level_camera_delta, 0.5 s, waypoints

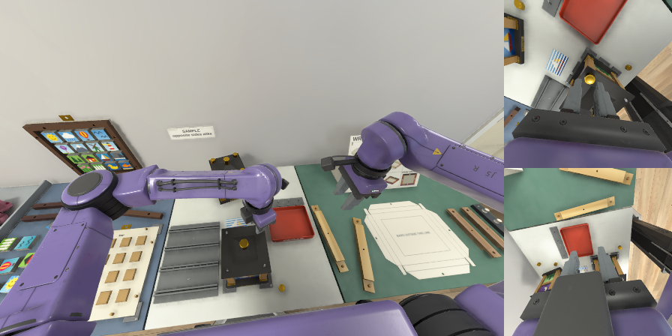R 254 401 251, -1 100 1, 10 1 -99, 38. L 17 495 219, 0 100 0, 49 0 -87, 26. Base. Camera 703, 0 74 67, 100 0 0

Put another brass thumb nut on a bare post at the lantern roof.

R500500500500500500500 L326444483500431500500 B500500500
